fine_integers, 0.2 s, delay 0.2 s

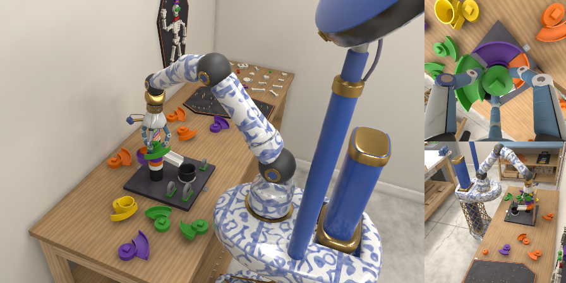R 547 -93 184, 1 15 -99, 24 -96 -14, 52, tips 0 -33 145, 29 17 146, -30 18 146. Base. Camera -30 819 999, 28 -75 -59, -93 -38 5
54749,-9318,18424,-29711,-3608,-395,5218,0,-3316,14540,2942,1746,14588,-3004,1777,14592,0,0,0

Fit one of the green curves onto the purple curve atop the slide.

54588,-9368,17975,-29819,-3498,-436,3754,0,-721,13420,-428,-94,12788,307,-152,12813,2,1,0
